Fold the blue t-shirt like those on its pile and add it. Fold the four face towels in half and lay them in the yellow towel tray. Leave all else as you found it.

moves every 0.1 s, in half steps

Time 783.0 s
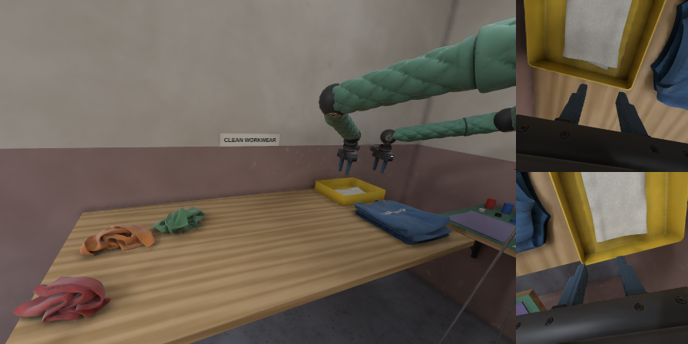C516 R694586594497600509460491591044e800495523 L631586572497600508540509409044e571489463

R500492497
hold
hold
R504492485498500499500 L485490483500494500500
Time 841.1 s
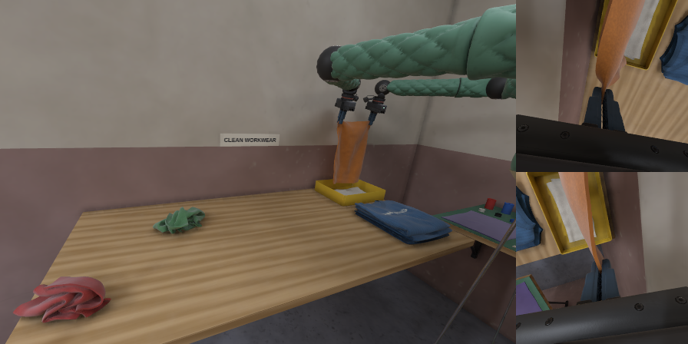C516 R676518616492598518461481590003e787458533 L621518591492598518539520410004e566460466

R508498555 L508498555
R507498549 L507498549
R503500541504500501500 L503500541
R503500535 L501502534
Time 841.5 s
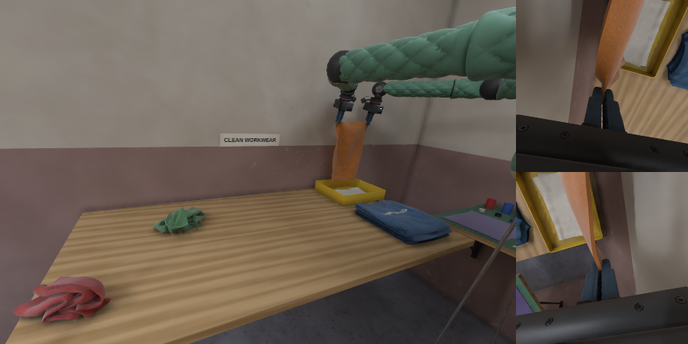C516 R678519627491598519461479590003e782459534 L622519603492598518539520410004e577460473

R500502523 L500506523
R494510513 L497510513503498502500
R494528508e455522508 L495526506
R496544505e455528508 L493542505e545532521
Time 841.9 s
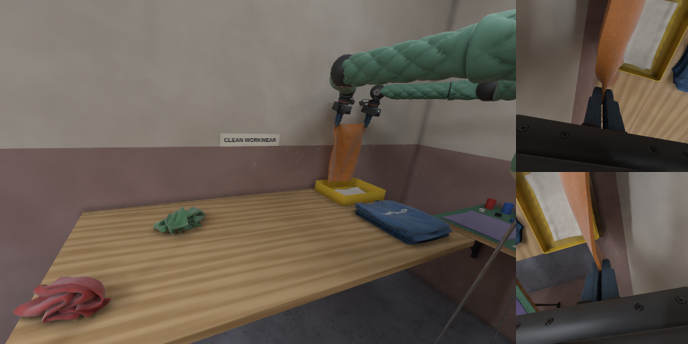C516 R677525631492598519461479590003e778461535 L622524606491598519539521410004e581463475

R496542502 L496546502
R497530500 L497530500
R500516497 L500518497
L499500494
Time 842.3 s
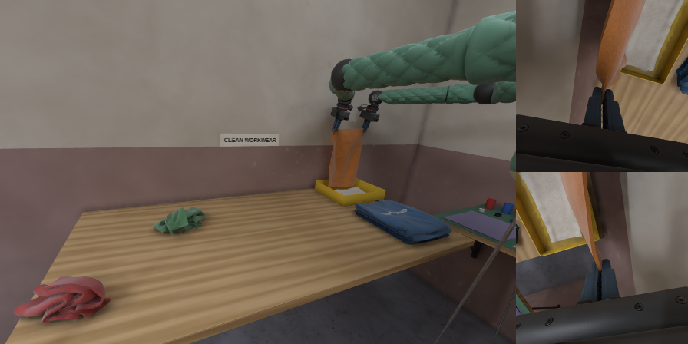C516 R677531632491598519461479590003e777464535 L621531608491598519539521410004e583466476

hold
hold
hold
hold
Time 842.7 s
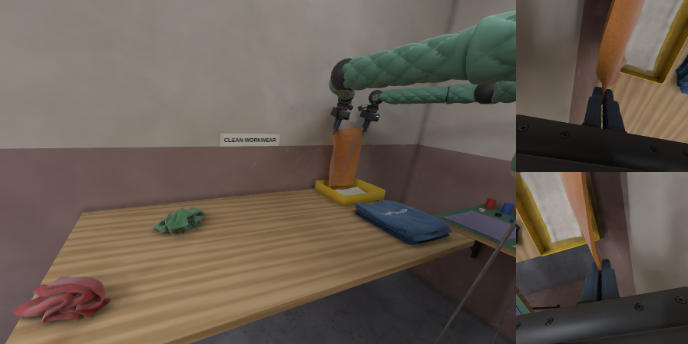C516 R677531631491598519461479590003e777464535 L621530607491598519539521411004e582466475

hold
R498496499
hold
hold
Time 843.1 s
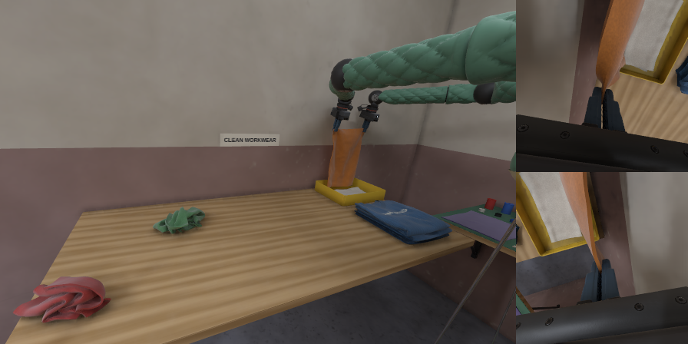C516 R677531632491598519461479590003e777464535 L621531607491598519539521410004e582466475

hold
hold
R498494496
hold
R498496496 L500498497
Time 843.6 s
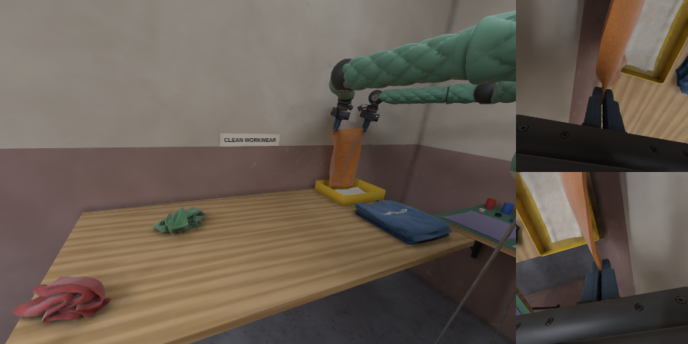C516 R677531632491598519461479590003e777464535 L621531607491598519539521410004e582466475

R498502496502500501500 L498502503503500500500
R498508493503500502500 L493510509504500501500
R499516492506500502500 L490518513506500502500
R499522489508500503500 L490524513507502501500
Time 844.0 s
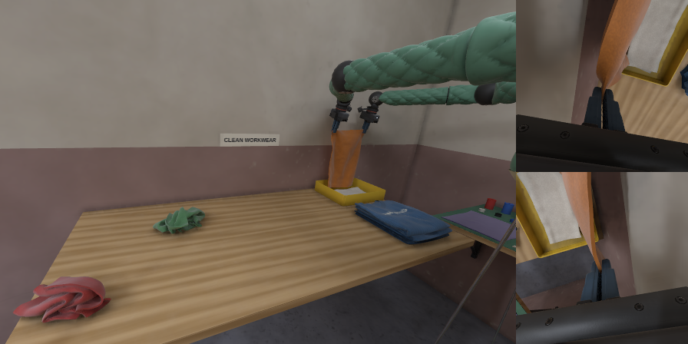C516 R677533631490597521461477589003e779466535 L620534610490597521539523411004e584468476

R501524486 L495524503
R504522483 L499524492503500500500
R505520478 L507522478
R507520475498502499500e483518502 L512520466498500499500
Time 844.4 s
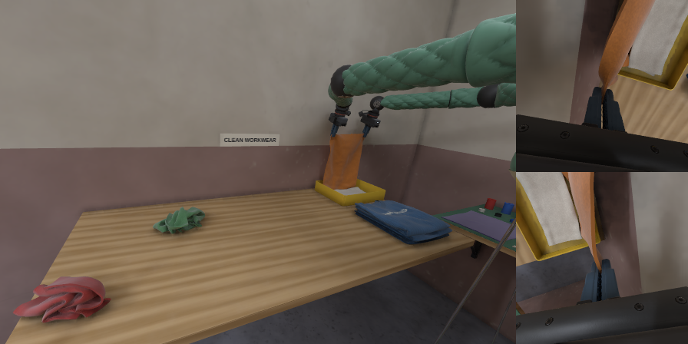C516 R678540628489597523461475589003e782469534 L620540609491597523539525411004e582472475

R508516473497500498500e483512502 L513516462
R510514475 L511516463498500499500
R511516473497500500500 L513516464497500498500
R510514472496500499500 L515512466496500499500e517512508
